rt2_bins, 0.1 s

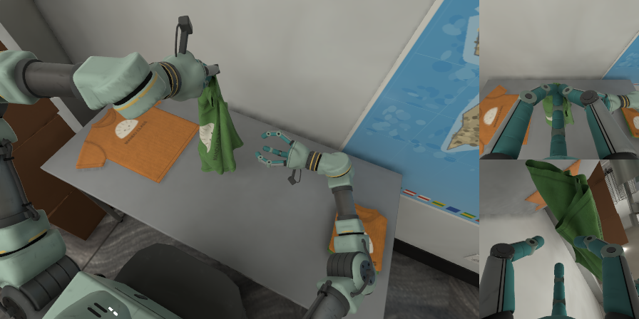R 626 -14 226, 2 98 -19, -50 17 85, 54, tips 0 -36 146, 30 18 147, -30 18 146. L 551 128 521, 87 0 -50, 25 -86 43, 0, tips 0 7 148, 7 -6 148, -6 -6 148. Base. Camera 160 -128 888, 49 21 -85, 43 -90 3

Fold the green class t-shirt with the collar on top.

0 129 135 127 128 129 134 155 128 128 128 128 128 128 128 128 128 128 128 128 128 128 128 192 128 128 128 128 128 128 128 128 128 128 128 128
